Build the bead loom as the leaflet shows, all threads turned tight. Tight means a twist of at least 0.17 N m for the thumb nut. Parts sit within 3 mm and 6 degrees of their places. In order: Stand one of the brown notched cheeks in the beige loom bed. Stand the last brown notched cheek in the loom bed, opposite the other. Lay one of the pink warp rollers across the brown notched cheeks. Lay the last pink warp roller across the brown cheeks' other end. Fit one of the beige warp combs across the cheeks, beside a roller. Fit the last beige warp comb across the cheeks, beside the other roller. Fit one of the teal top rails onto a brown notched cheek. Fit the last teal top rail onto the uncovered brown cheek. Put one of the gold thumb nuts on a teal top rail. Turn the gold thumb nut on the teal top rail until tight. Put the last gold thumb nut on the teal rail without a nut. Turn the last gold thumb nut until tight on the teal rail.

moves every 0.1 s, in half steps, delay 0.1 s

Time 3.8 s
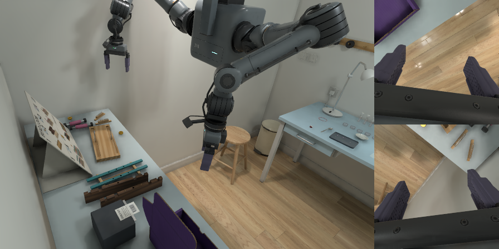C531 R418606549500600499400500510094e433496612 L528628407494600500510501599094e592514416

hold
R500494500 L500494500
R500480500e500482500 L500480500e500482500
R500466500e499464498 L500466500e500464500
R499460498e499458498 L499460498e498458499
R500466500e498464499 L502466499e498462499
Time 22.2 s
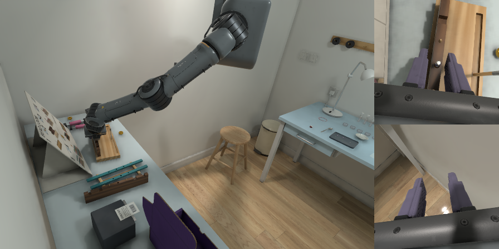C531 R482659641430571500500500600038e593569660 L397680500470574560590501544030e480587443

L506456486
L516440470500492500500
L527438458500484500500
L536460452500474500500
L535484450500466500500
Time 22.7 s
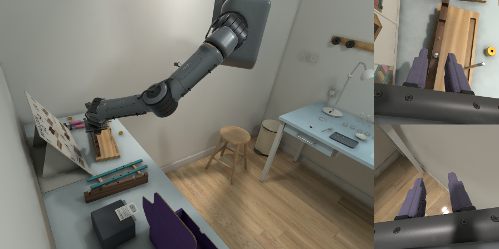C531 R482659641430571500500500600038e593568660 L401668494466574558587501549030e488585427

L539496451502464501500
L539494449502464501500
L539494449501464502500
L539496449501464502500
L541498448500464500500
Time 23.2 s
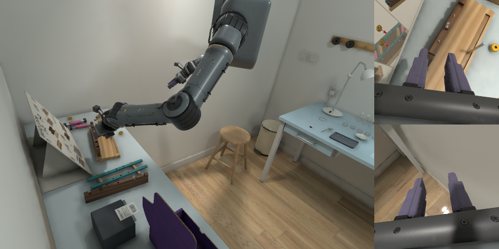C531 R482659641430571500500500600038e593568660 L411664480448573544565501576030e506585410

L540498446500464500500
L538500447501464502500
L541502448501464502500
L543502447500464500500
L542502446500462500500
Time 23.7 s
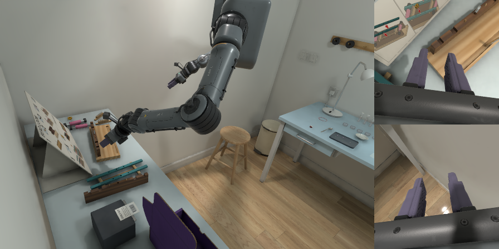C531 R482659641430571500500500600038e593568660 L423664465436573523535501594030e519580401

L540504446501462502500
L542508446501464502500
L543508447500464500500
L543510447498464501500
L543510447498464501500
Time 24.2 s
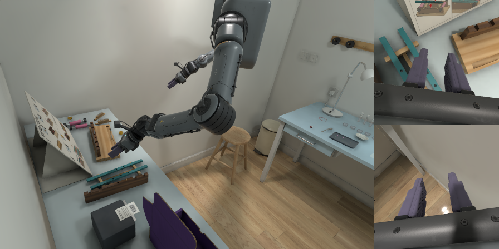C531 R482659641430571500500500600038e593568660 L435666449431573500500501600030e528577396

L546512444500464500500
L544510445501464502500
L545510447501464502500
L545510449500464500500
L540510452498466501500
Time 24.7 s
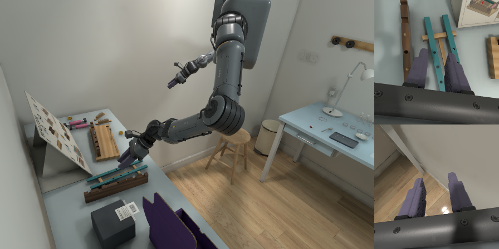C531 R482659641430571500500500600038e593568660 L448668434435572476466500594030e534577395

L531508464498474501500
L522506477500484500500
L509502487500492500500
L501500496
hold
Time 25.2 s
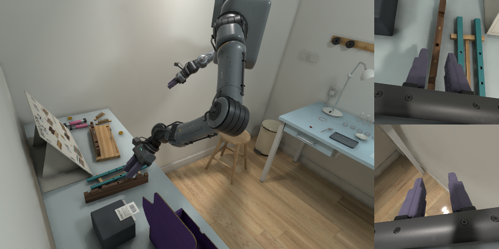C531 R482659641430571500500500600038e593568660 L455670426441572463447500585030e537578396

hold
L490512495
L478526488
L470536484
L467540481
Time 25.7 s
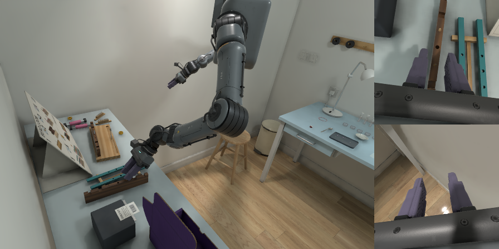C531 R482659641430571500500500600038e593569660 L453673424441572463447501585030e536579397

L472534483
L479526485
L484520488
L489516493
L493508496
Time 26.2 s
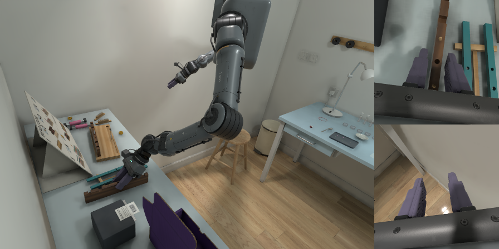C531 R482659641430571500500500600038e593569660 L446682420441572463447501585030e535585401

hold
hold
L502500501500500500470
hold
L500500500
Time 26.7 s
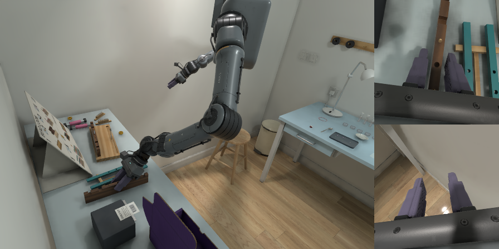C531 R482659641430571500500500600038e593569660 L445683420441572463447500585030e535586402

hold
hold
hold
hold
hold
L501476502
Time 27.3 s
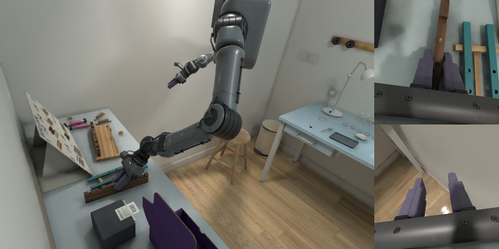C531 R482659641430571500500500600038e593569660 L445683420441572463447500585018e534586402

L500454508500504500500
L502448533500514500500
L506450563500524500500
L509458585500532500500
L509466591500536500500
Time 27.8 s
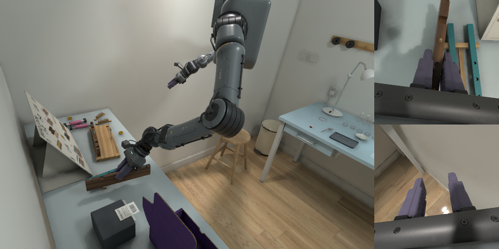C531 R482659641430571500500500600038e593568660 L446672427438572469456501590018e534579397

L508470596500536500500
L510472595500536500500
L510472595501536502500
L509472593502536501500
L506474590502536499500
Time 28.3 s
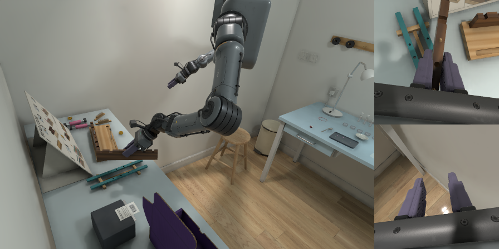C531 R482659641430571500500500600038e593569660 L448663453431572492489501599018e532578397

L499476586500536500500
L493478581500538500500
L488482577500538500500
L481484568500536500500
L475486564502536499500
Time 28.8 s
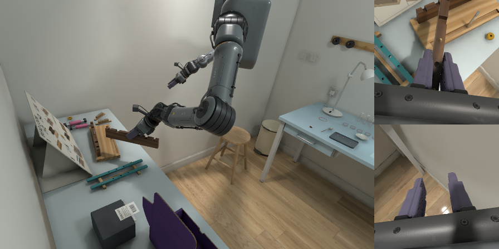C531 R482659641430571500500500600038e593569660 L447657477433572517525501597018e527580398

L467490556501536498500
L459494550499536498500
L453496545500536500500
L450498542500536500500
L445498540502536499500
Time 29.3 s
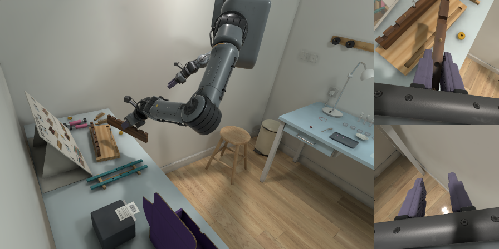C531 R482659641430571500500500600038e593569660 L438655493443572539557501582018e517582402

L445498538502536499500
L445500538500536500500
L446500537500536500500
L450500536500534500500
L455504530500530500500
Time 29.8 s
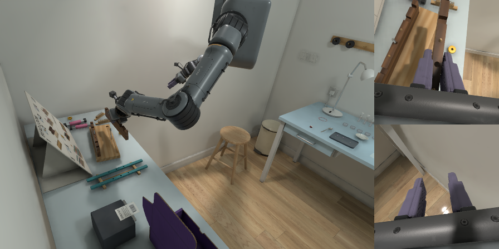C531 R482659641430571500500500600038e593569660 L422655504460572557582500558018e502585413

L468516520500520500500
L486524510
L499518502498502501500
hold
L498500499500500500500
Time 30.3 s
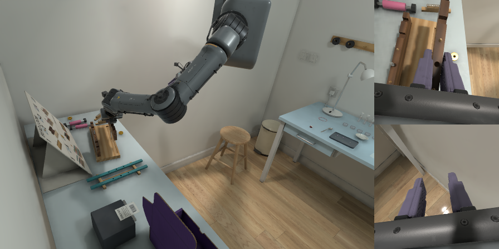C531 R482659641430571500500500600038e593569660 L416659509470572562590500544018e493586421

hold
hold
L500508500
L502516501
L502522501
